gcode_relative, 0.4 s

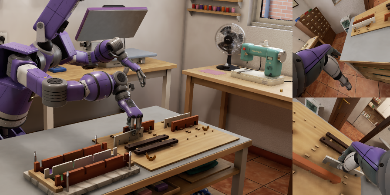R 590 -205 47, 0 0 -100, 80 -60 0, 1, tips 14 37 125, 24 53 126, 7 55 126, -10 40 63. L 455 302 121, 0 0 -100, -100 0 0, 96, tips 15 12 123, 21 -106 124, 4 -106 125, -13 -107 122. Base. Camera 953 -1802 654, -19 94 -27, 98 21 4

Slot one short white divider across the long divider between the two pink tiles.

T1 G91 G1 X-1.0 Y-3.5 Z32.6 A0.0 B0.0 C1.2 S0.0
T1 M100 (middle) -0.3 -1.0 -0.8
T1 M100 (ring) 0.0 0.1 -3.0
